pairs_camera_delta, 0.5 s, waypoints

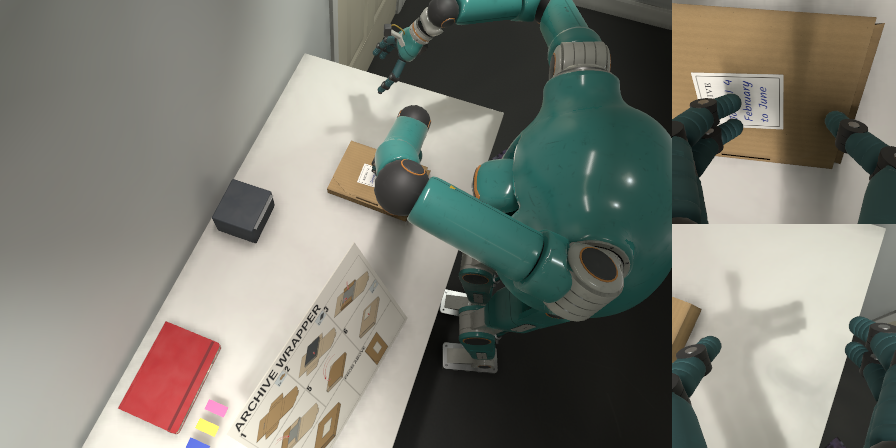R 121 -408 1422, -55 37 75, 0 -90 44, 105, tips 0 -62 145, 12 60 147, -12 60 147. L 153 -124 1362, -5 40 91, 92 37 -11, 69, tips 0 43 145, 12 -42 147, -12 -43 147. Base. Camera 1239, -2 -44 -90

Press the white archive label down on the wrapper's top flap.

R: position x=+0 y=+0 z=+1 rotation rx=+0.1 ry=+0.1 rz=-0.1 grip=+1 thumb thumb_x=+0 thumb_y=+0 thumb_z=+0 index index_x=+0 index_y=+1 index_z=+0 middle middle_x=+0 middle_y=+0 middle_z=+0 | L: position x=+31 y=+19 z=+10 rotation rx=+1.2 ry=-3.4 rz=+1.6 grip=+18 thumb thumb_x=+0 thumb_y=+10 thumb_z=+0 index index_x=+0 index_y=-9 index_z=+0 middle middle_x=+0 middle_y=-9 middle_z=+0
